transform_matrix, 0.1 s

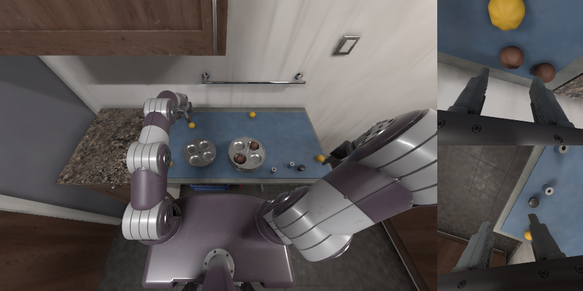R 243 -441 1133, 5 -7 -100, 81 59 0, 50. L 702 211 965, 48 9 -87, -20 98 -1, 58. Base. Head 0 57. Camera 13 -1 1650, 54 0 -84, 0 -100 0
right matrix: -0.589 0.807 0.052 0.243 0.803 0.591 -0.072 -0.441 -0.089 -0.001 -0.996 1.133; gripper: 0.050
left matrix: -0.851 -0.202 0.485 0.702 -0.181 0.979 0.090 0.211 -0.493 -0.012 -0.870 0.965; gripper: 0.058
base: 0.000 0.000 0.000
head: 0.002 1.002

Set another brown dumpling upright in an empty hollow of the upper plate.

right matrix: -0.589 0.807 0.052 0.242 0.803 0.591 -0.072 -0.440 -0.089 -0.001 -0.996 1.133
left matrix: -0.848 -0.200 0.491 0.702 -0.180 0.980 0.088 0.211 -0.499 -0.014 -0.866 0.966
head: 0.005 1.002
